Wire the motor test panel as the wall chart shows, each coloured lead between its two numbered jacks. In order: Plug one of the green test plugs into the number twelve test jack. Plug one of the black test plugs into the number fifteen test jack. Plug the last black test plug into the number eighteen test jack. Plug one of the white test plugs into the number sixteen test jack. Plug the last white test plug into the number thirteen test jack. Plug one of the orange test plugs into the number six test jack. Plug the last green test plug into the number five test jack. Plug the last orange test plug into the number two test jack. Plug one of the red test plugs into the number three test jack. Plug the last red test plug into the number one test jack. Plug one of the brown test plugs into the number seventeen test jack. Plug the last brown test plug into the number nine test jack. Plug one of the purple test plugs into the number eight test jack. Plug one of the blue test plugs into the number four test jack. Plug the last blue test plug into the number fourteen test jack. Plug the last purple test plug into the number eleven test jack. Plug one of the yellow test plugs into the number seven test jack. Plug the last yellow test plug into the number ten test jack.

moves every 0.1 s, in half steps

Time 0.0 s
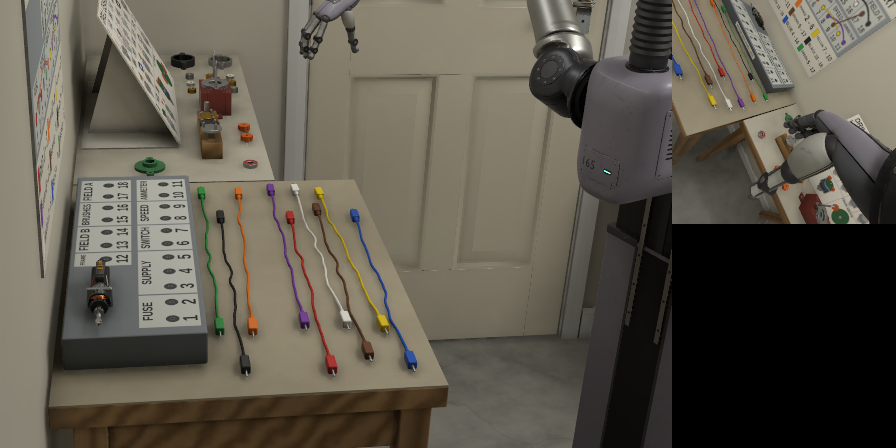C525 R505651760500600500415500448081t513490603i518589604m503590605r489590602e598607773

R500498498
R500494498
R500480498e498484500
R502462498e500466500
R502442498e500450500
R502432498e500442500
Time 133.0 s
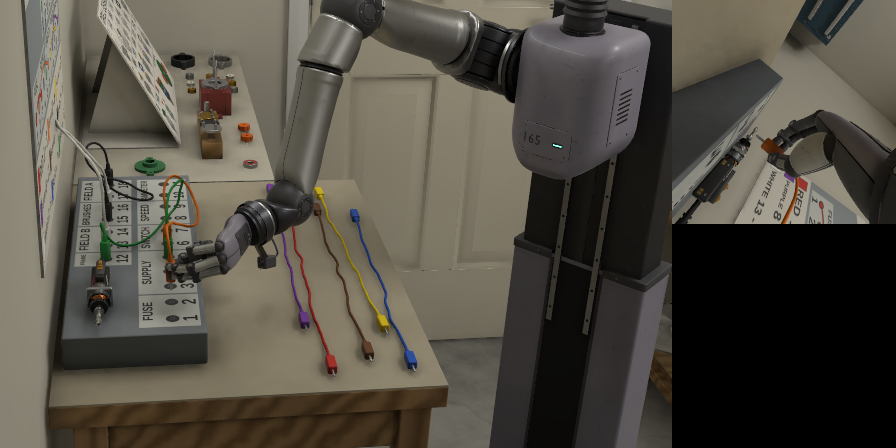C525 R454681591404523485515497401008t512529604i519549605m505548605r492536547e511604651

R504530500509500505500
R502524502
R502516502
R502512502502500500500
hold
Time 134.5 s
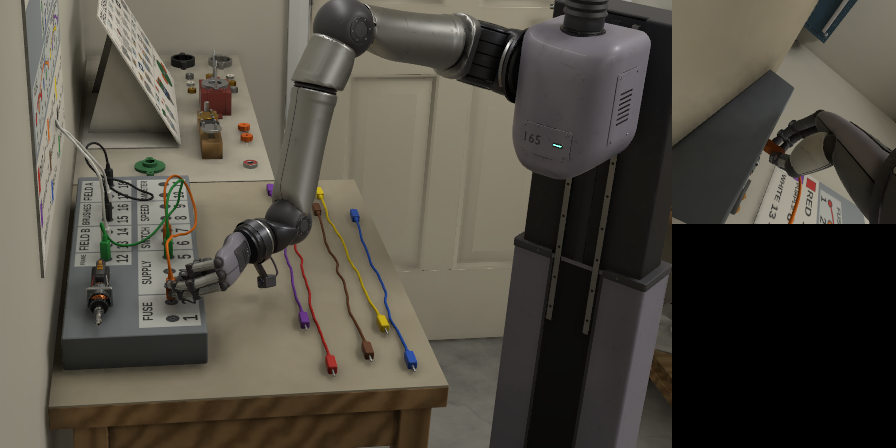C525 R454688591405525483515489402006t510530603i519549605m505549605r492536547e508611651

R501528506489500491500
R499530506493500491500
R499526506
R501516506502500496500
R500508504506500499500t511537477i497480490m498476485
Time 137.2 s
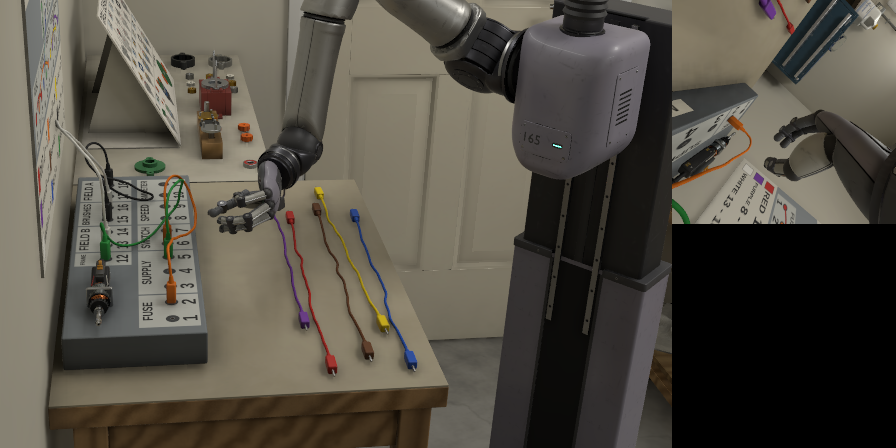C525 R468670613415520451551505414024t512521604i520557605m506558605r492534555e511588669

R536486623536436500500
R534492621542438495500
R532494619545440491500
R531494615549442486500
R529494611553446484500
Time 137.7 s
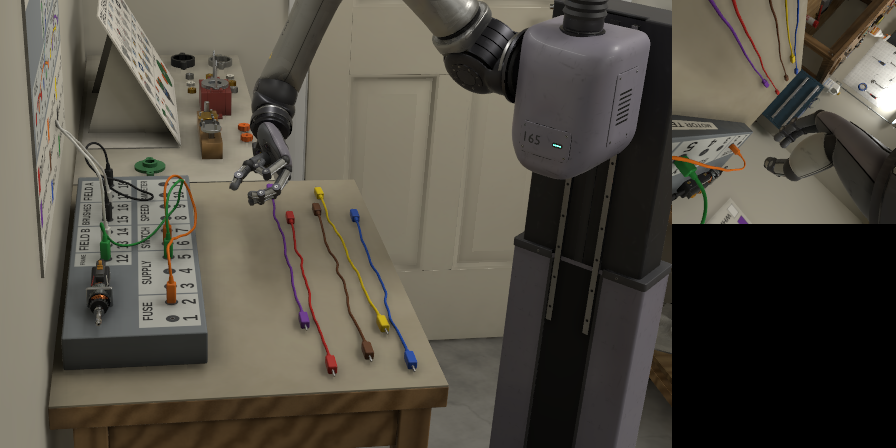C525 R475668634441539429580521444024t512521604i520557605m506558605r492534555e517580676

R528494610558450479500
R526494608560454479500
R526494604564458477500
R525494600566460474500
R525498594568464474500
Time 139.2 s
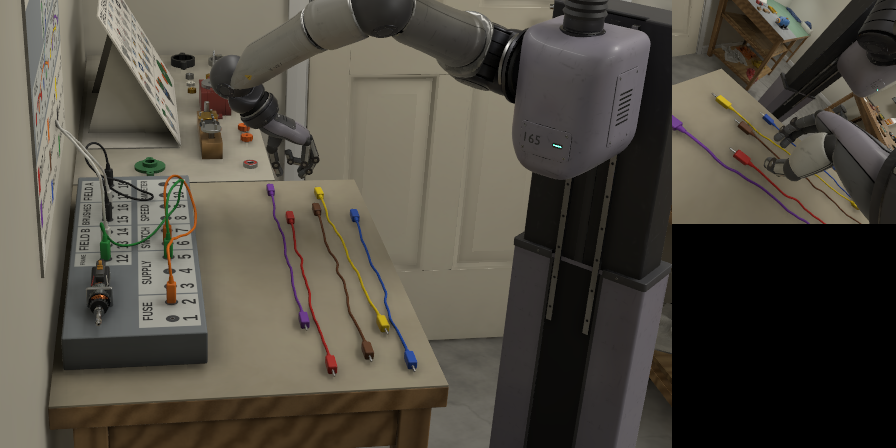C525 R490682684501599516599497512024t512521604i520557605m506558605r492534555e521599642

R511580523528498495500
R507574511
R505558506
R504536502
hold
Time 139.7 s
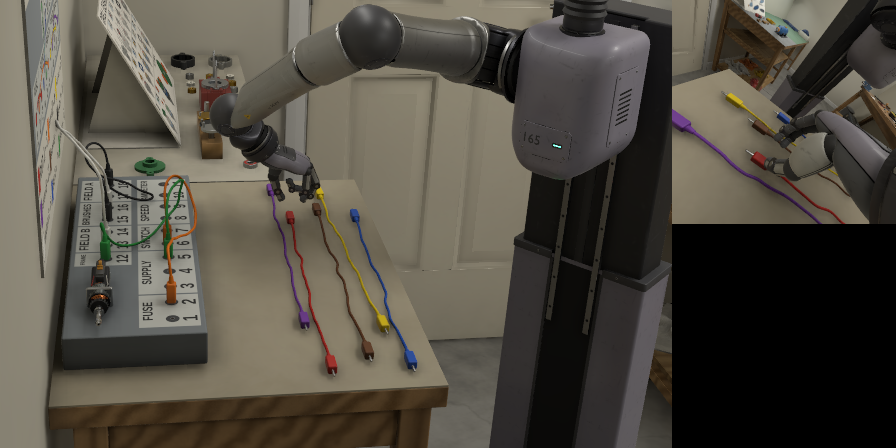C525 R491694687502597525599494512024t512521604i520557605m506558605r492534555e518610640

hold
R502500500
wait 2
R502510500500496500500
R502522498500494502500
R502538498500492502500
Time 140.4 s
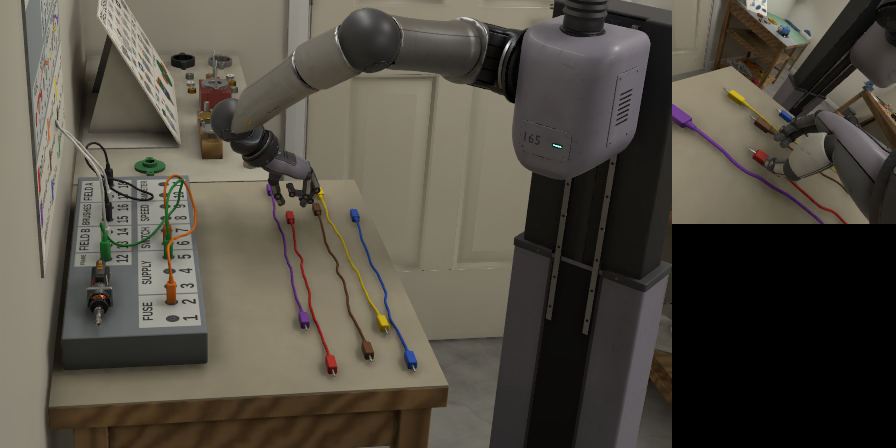C525 R491696687502597525599495514024t512521604i520557605m506558605r492534555e517611640

R502544496500492502500
R502540498
R502532498500496500500
hold
hold
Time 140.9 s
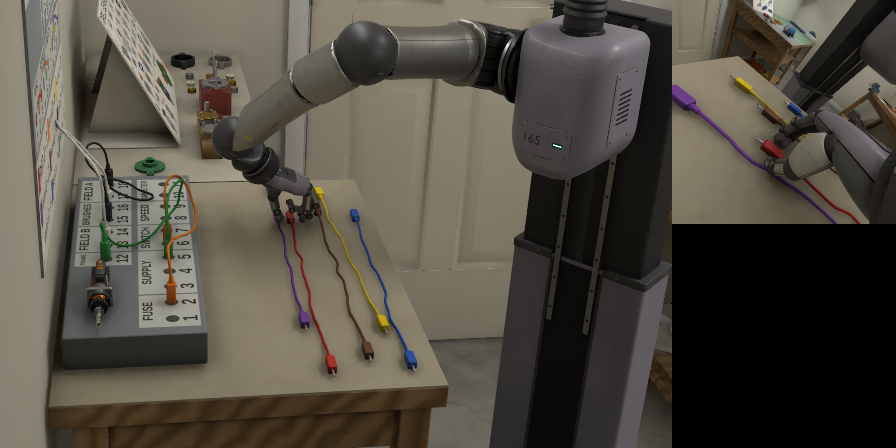C525 R491703686501597525598495517024t512521604i520557605m506558605r492534555e516616639

hold
R502500500
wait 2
Rt500505500i500495500m500495500
hold
Ri500494500m500495500
Rt500504500i500494500m500495500
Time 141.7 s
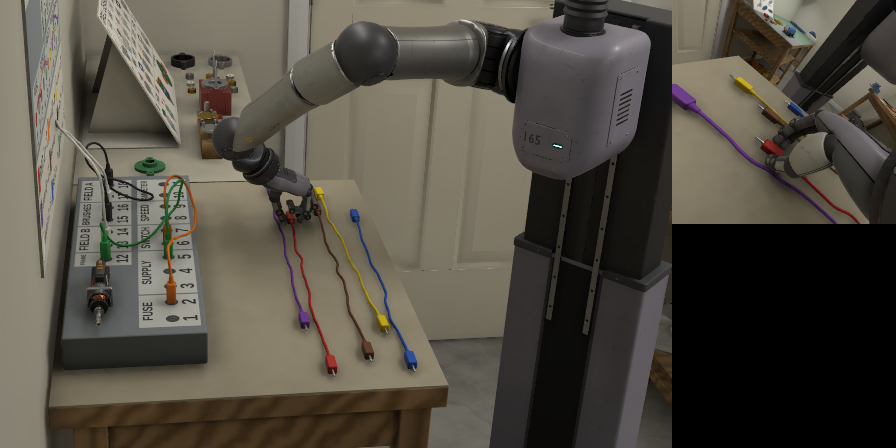C525 R491703686501597525598495517015t512525604i520552606m506554605r492534555e516616639

Rt500504500i500494500m500495500
Rt500504500i500494500m500495500
Rt500499500i500499499m500495500
Rt500503500i499496499m499499500
Rt501511497i499494498m499497498r500500499
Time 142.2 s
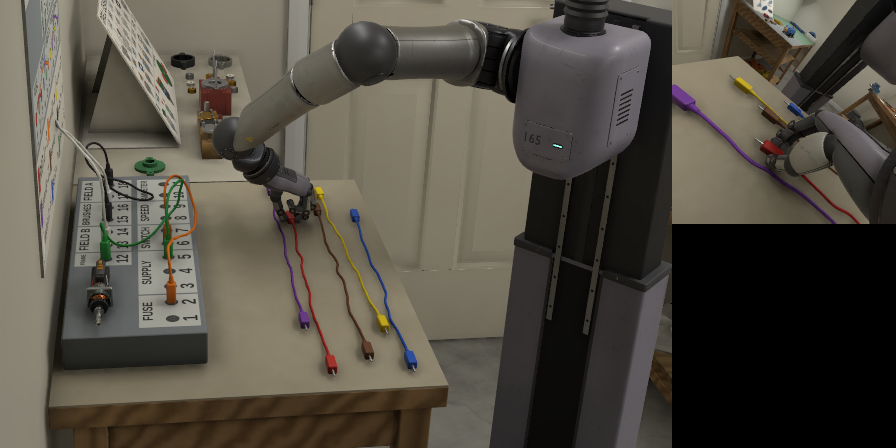C525 R491703686501597525598495517011t512525605i520549606m506549606r492534555e516616639

Rt502519494i498491497m499494497r500500497
Rt503522491i498489495m499491495
hold
Rt503521492i497488496m500490496r500500498
Ri497488496r500500498
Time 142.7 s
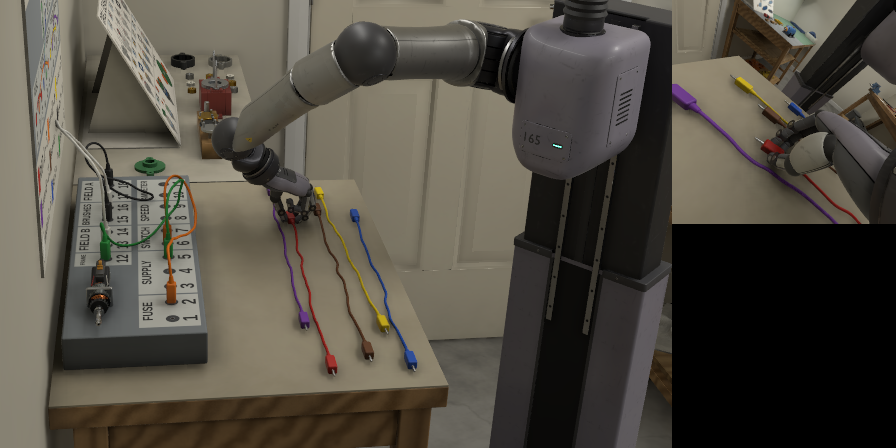C525 R491703686501597525598495517008t512528604i521548606m505549605r492534552e516616639

Rm500491496r500500498
hold
R502496500r500500498e498492504
R502490500
R502472498498502502500
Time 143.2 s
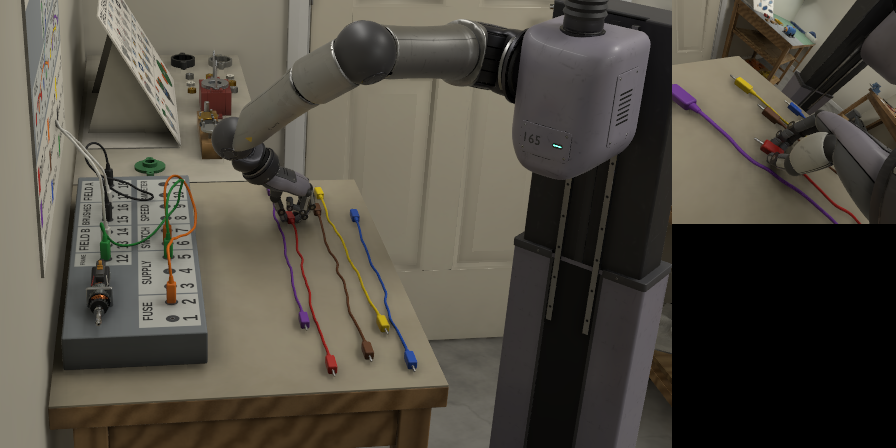C525 R490703686501597525598495517008t512528605i520548606m506549605r492534549e516615640

R502450496494502503500r500501498
R499428490485506508500
R496412482471508511500
R493402473458514517500
R490400467448518522500r500501499
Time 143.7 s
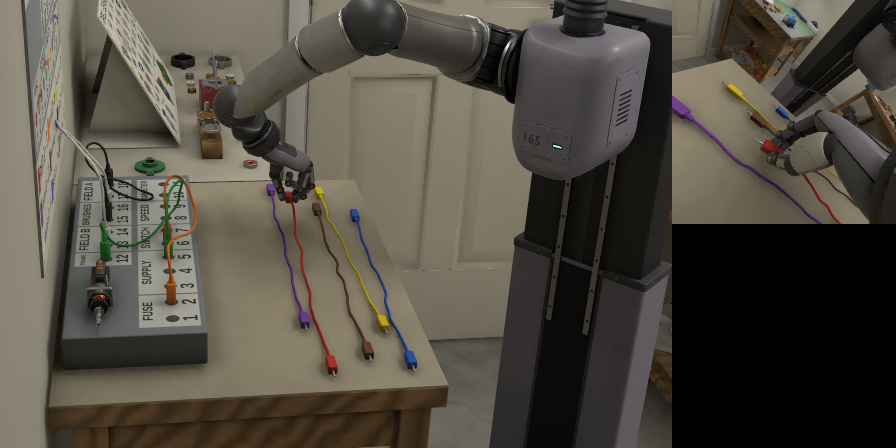C525 R489690684496599513599502513008t512528605i520548606m506549605r492535547e519603642

R488400461441522527500
R487400459439524529500
R485400455437526529500
R485398455437528529500
R484400451437528529500
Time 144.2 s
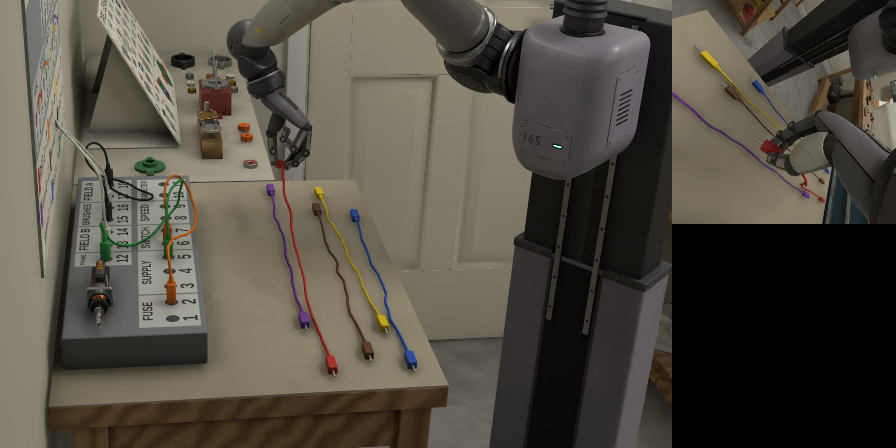C525 R486672675478595476598521493008t512528605i520548606m506549605r492536547e525582654

R484404447439530531500
R481416438441534531500
R476434426441536531500
R470454411443538531500e532460551
R464474397443540529500
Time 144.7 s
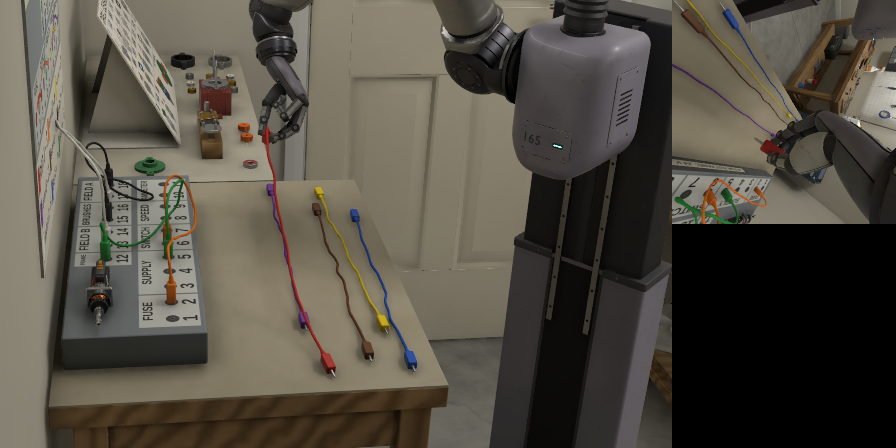C525 R481656662453573451587531462008t512528605i520548606m506549605r492536547e534570665

R459488388445544528500
R458496380447548526500
R455502372448550524500
R455502368450552522500
R453504364452554518500
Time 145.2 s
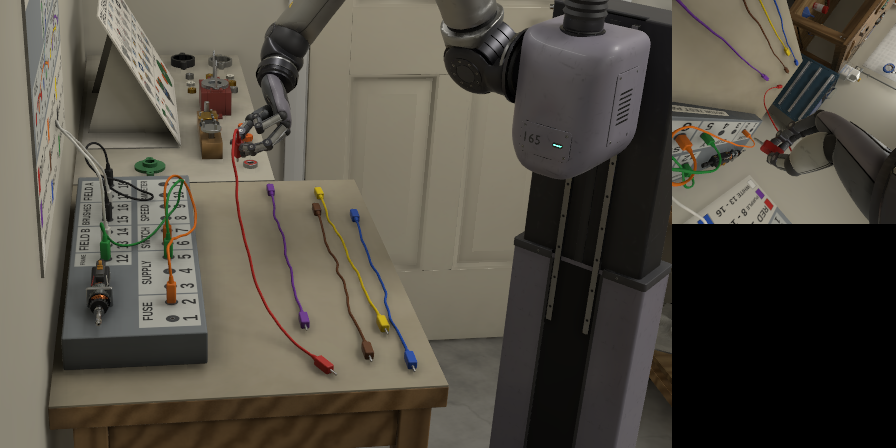C525 R471654639427544448565525429008t512528605i520548606m506549605r492536547e533569670

R452504362455558515500
R450506361457560511500
R450508359459560509500
R453520368462556504500
R455540384468550502500
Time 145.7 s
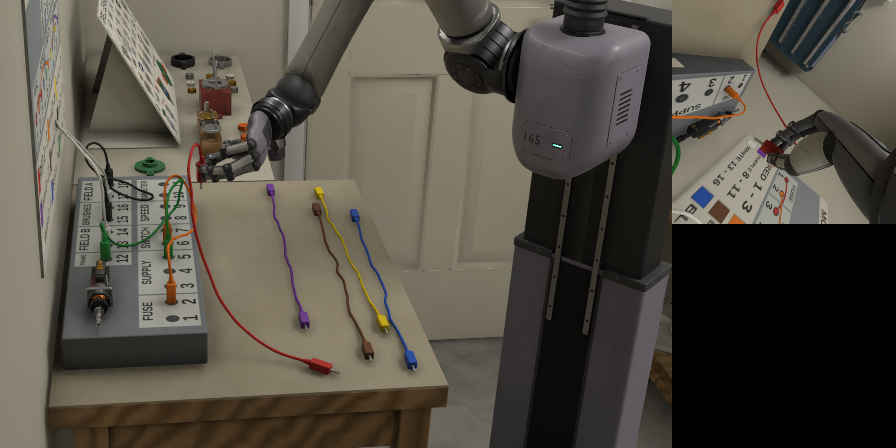C525 R461654614408525470532505405008t512528605i520548606m506549605r492536547e529575660

R460568412478538500500
R463596440486524500500
R470610465
R478612484
R489594493
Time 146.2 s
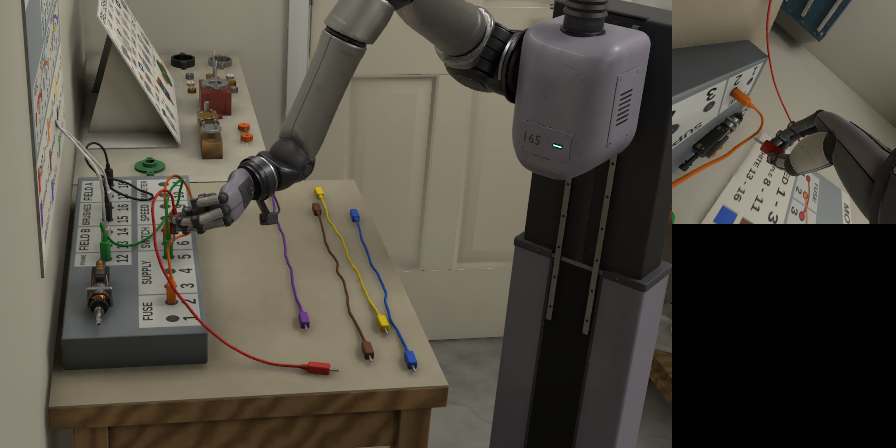C525 R453670602404523484516495401008t512528605i520548606m506549605r492536547e522592646

R496568498
R502540500
R504520500
hold
hold
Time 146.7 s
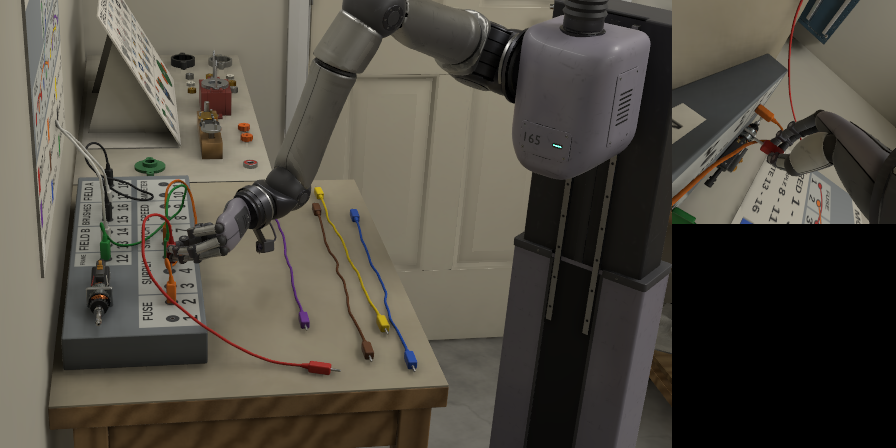C525 R453679602404523484516495401008t512528605i520548606m506549605r492536547e519600644

hold
R502498500
hold
R506498501498500500500t504521492
R512498501496500500500
R516502502494500499500
R518508502
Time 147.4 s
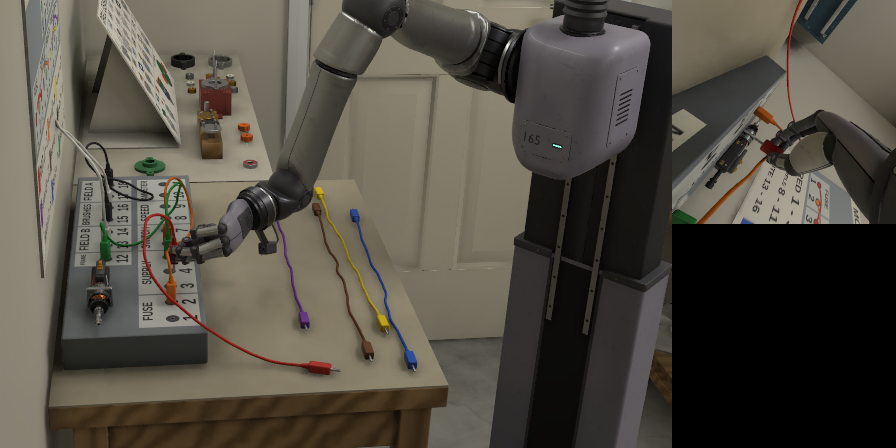C525 R454680602404523483516493401008t512528605i520548606m506549605r492536547e519600644

R514514500496500498500
R506516499
R498514498
R492510499
R490504499
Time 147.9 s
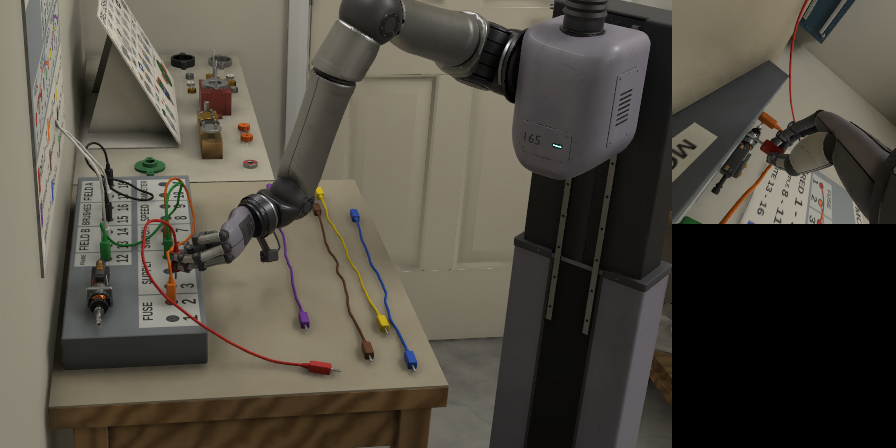C525 R454683602404524483516491402008t512528605i520548606m506549605r492536547e518603643

R488502499
R490500499
hold
hold
hold
hold
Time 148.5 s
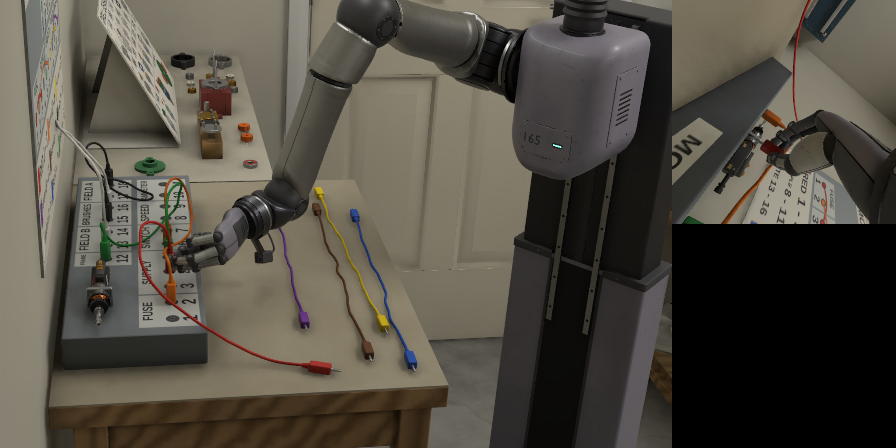C525 R452683602404524483516491402008t512528605i520548606m506549605r492536547e517604644

R502502498
R502506498
R502510498
R502512500
R504512500
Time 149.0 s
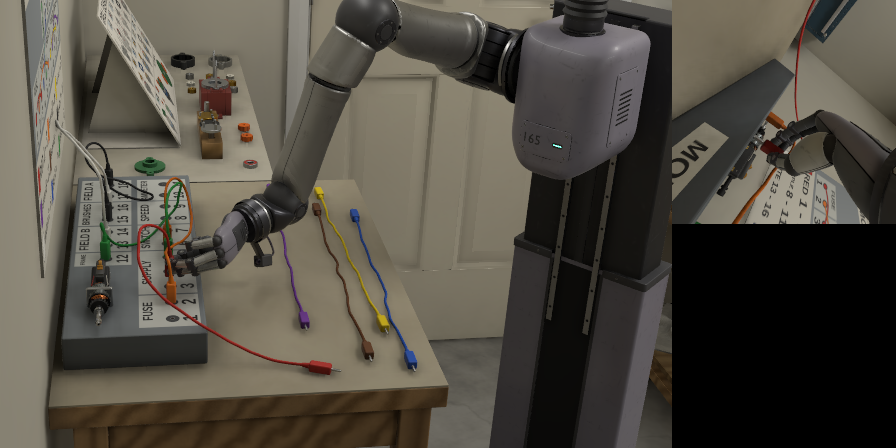C525 R452685602404524483516491402008t512528605i520548606m506549605r492536547e517605643

R504510500
hold
hold
hold
R502504500494500497500t505526489i497486494m499489495
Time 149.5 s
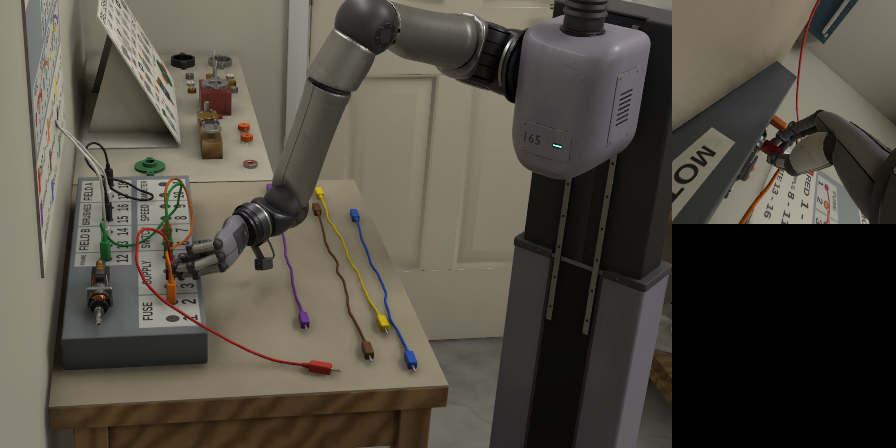C525 R452686602404524483516491402008t512528605i520547606m506549605r492536547e516606643

R500510502487500491500t507537478i495479489m498483491r500500501
R500516504485500490500t508542473i494477488m498481489
R500522504489500491500t508542472i494477487m497480488
R499526506491500491500t510541473m498479488
R499530506493500491500r500500499
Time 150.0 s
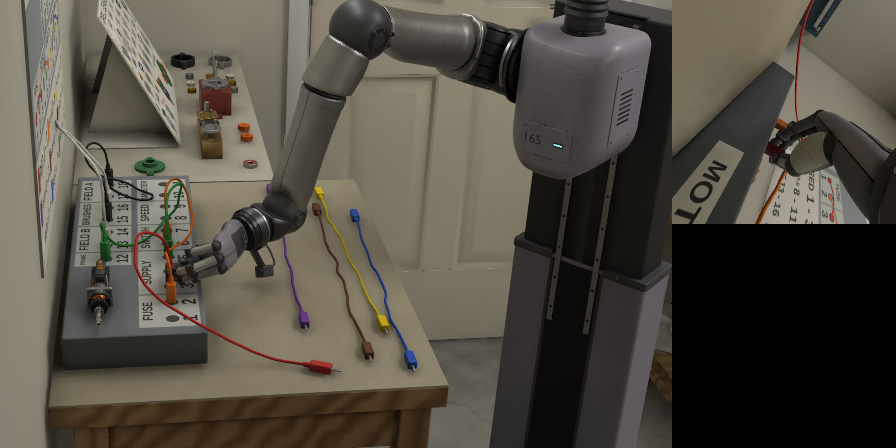C525 R452688602406527480515482403006t510530604i520547606m506549605r492536548e514609644

R499528506493500493500
R501528506
R500518504502502496500
R500510504508502499500t511540474m498478487
R500506504
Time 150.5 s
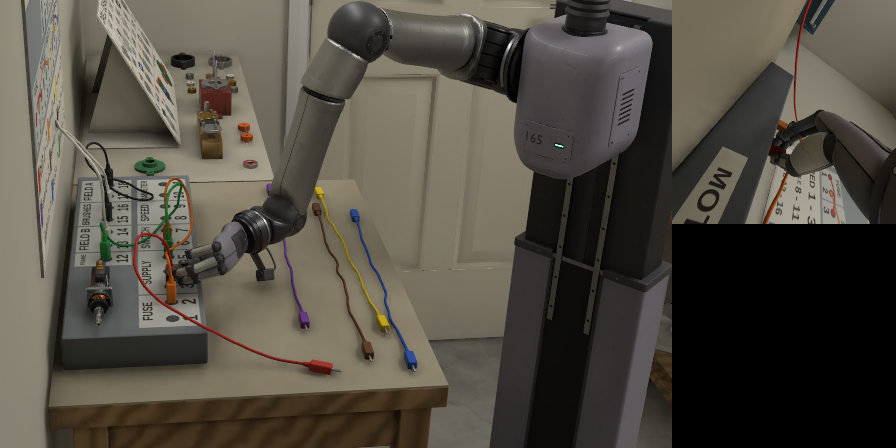C525 R452688602406527480515480403006t508530604i520547606m506550606r492536547e513610645

hold
hold
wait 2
R500506504t505523490i497487495m499488494
R500504504t499500500i500499500m500499500
R505500506t500499500i500501500m500501500
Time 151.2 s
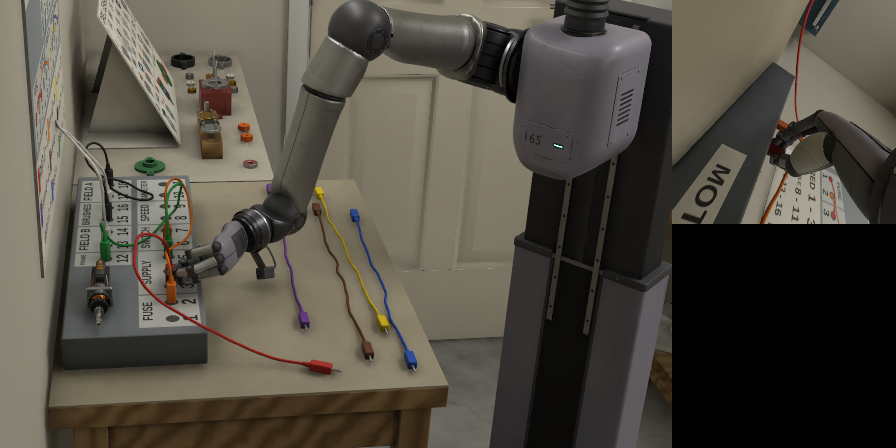C525 R452689602406527481515482403009t508528604i520548606m506551606r492536547e514609645

R509496505t500497500i500502500m500502500
R519490506502500500500t501497499i500503499m500503499
R527484509504498502500t502494500i500507499m500506499r500499502
R526470515513496507500t503495500i500507498m499506499r500499504
R516460520523494511500t503497501i500505500m499503500r500499504
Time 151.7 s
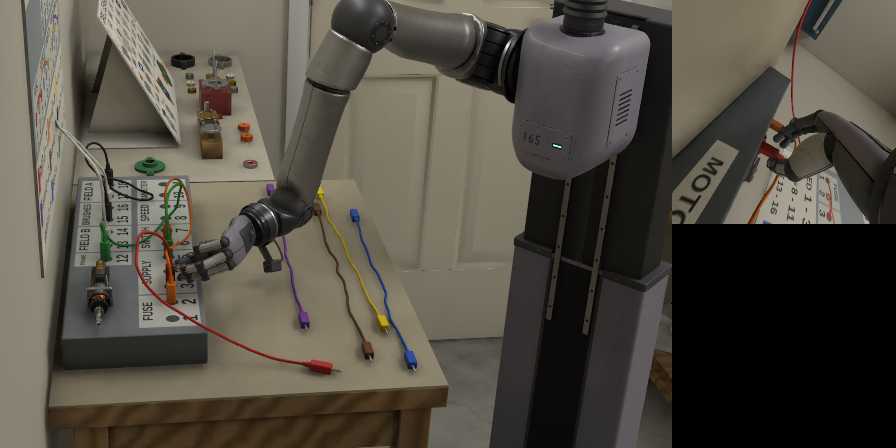C525 R455687603406528481515484402020t510523604i520555605m506557605r492535548e515606644

R502458522528492513500i500501500m500499500r500499505e521454504
R494464519525492511500m500498500r500499505
R485476512517494508500t501501500
R482488504
R486500500r500500501
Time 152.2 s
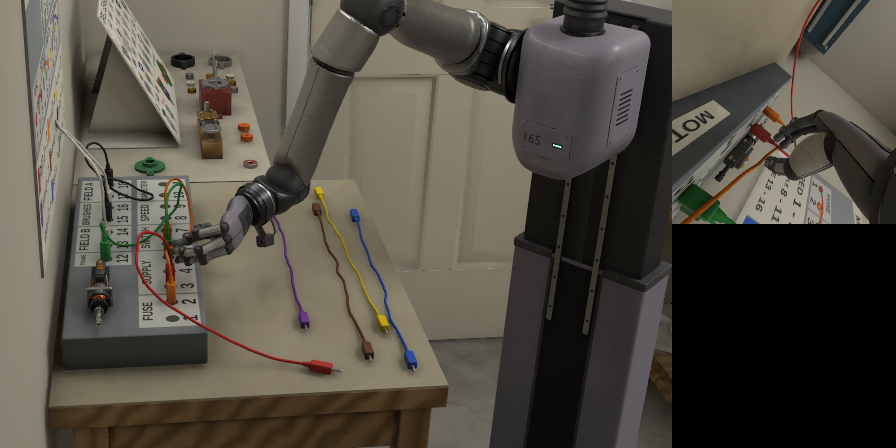C525 R453681606405524480520499402021t512523604i520556605m505556605r492534555e518600645

R492510499
R498518500
R500520500
R500526500
R498530500
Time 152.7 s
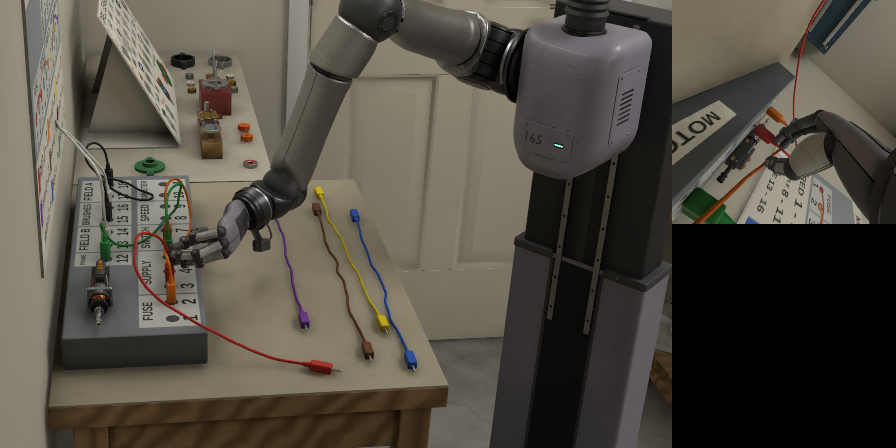C525 R452682606405522480521499402020t512523604i518555605m505556605r492534555e517602645

R498532500
Ri502502501
R498522502
R498506502i503502501
R498490502
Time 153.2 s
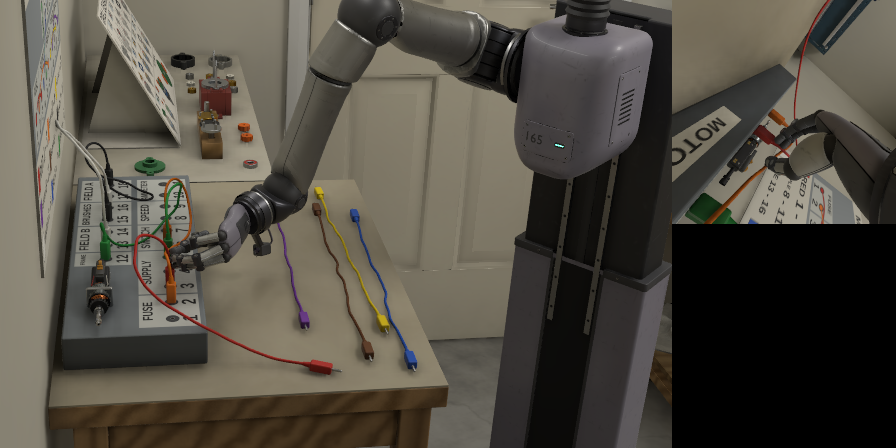C525 R453684606405523480521498402020t512523604i518555605m505556605r492534555e516604644

R500478502i504502501
R500476502i504502501m500499500
Ri503501501
hold
Ri500499500
